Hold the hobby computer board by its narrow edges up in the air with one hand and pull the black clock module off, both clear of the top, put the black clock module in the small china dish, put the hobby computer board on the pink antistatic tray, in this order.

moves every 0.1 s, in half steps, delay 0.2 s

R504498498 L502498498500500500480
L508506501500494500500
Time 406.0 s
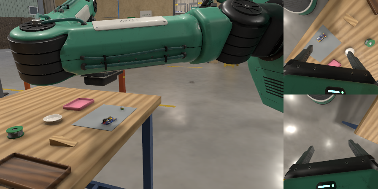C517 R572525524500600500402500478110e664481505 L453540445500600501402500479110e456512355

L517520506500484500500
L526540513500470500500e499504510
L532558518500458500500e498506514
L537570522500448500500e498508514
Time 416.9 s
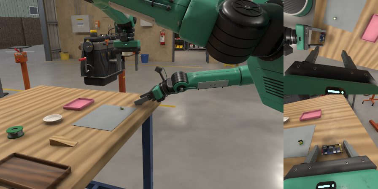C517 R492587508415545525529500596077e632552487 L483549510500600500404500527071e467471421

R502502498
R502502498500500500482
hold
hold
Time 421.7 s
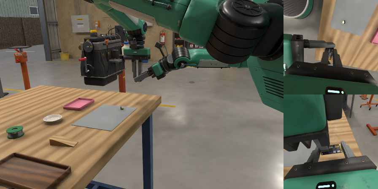C517 R493560507415545527530499595064e633538494 L493557505498600500405498530013e467471421

hold
hold
hold
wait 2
L502500498
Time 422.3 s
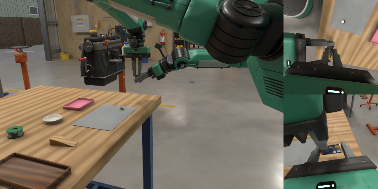C517 R493561507415545527530499595064e633538494 L493555505498600501405498530013e467470420

hold
hold
hold
L487486495
L467476492
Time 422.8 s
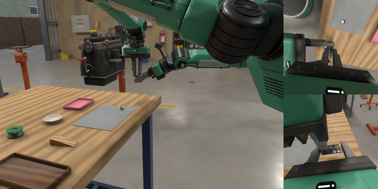C517 R493561507415545527530499595064e633538494 L493556505498600501405498530013e467470420

L444472482
L424476470
L413484458
L410492450e473530443
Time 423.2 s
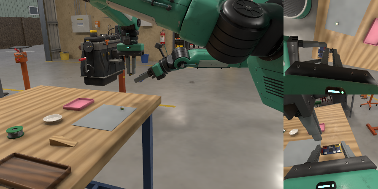C517 R493561507415545527530499595064e633538494 L484552503498600501405498530013e465470416

L407498448e475532442
L409500446498500500500e477534444
L411504444
L413510444
